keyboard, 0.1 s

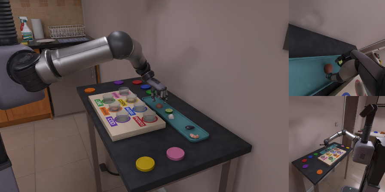R 64 438 962, 0 100 0, 89 0 -45, 26, tips 13 12 104, 12 66 105, 5 37 62, -8 34 55. Base. Camera 1336, -1 40 92, 100 2 0

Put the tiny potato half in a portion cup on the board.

> f2 s1
